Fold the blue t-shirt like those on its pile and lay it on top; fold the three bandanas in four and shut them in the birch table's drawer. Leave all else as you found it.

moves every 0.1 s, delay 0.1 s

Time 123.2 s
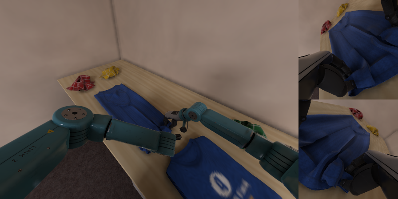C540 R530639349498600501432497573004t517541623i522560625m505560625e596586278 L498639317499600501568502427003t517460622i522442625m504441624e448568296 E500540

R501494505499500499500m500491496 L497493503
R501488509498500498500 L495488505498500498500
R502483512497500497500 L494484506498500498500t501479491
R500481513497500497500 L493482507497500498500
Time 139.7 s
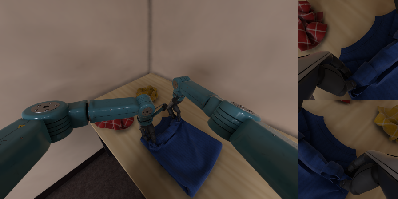C540 R542631355541579455446561558004t517539624i522558625m504558625e553563297 L505631321542579455554439442002t516460623i519443625m504444624e433564297 E500540

R500502500 L500502501
R501501500500500499500
hold
R500500500
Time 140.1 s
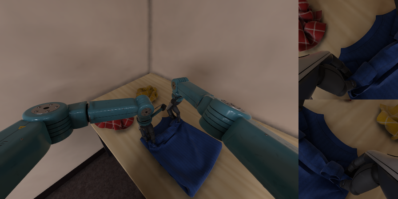C540 R542632355543579455446562558004t517539624i522558625m504558625e550562297 L505632322542579455554438442002t516460623i519443625m504444624e433565297 E500540

hold
hold
R499499502501500501500t501522490i498485494m500493497e509504501 L499499501501500501500t502480491i501515494m501506498
R498498503502500503500t500511495i498492497m500497498e518507502 L499498501502500502500t501490496i501508497m501502499
R499498503503500504500t499494500i499505500m500506500e527509501 L499497502503500503500t499507501i501495500m500492501
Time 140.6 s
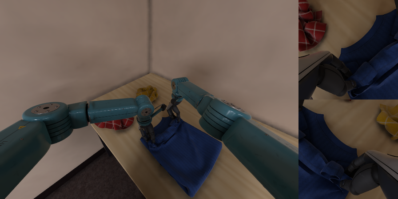C540 R542631356542580456446561558004t517539624i522558625m504558625e554563297 L504631322541580456554440442002t517460623i521443625m504443624e434564297 E500540

R498497503504500504500t499494501i500503501m500503501 L499496502504500504500i500497500m500496501
R498496502504501504500t499488501i500509501m500508501 L498496502504500504500t498513501i500490500m500490501
R497495501504501504500t499491501i500505501m500503501 L497496502504500504500t499507501i500495501m500497501
R498495501504500504500t499491500i500507500m500507500 L498496502504500503500t500509500i500492500m500493500
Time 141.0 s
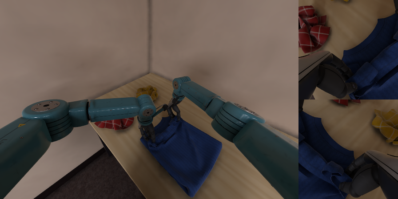C540 R541630357537584460443554562019t516530624i521564626m504564625e564566297 L504630323537584460557446439019t515470624i521436625m504436625e434562297 E500540

R499496501503500503500t500493500i500507500m500508500 L499496501503500503500t500508500i500493500m500493500
R500496500502500502500 L499495501502500502500
R500495500501500502500m500504500 L500495500502500502500
R501494499501500502500 L501494499
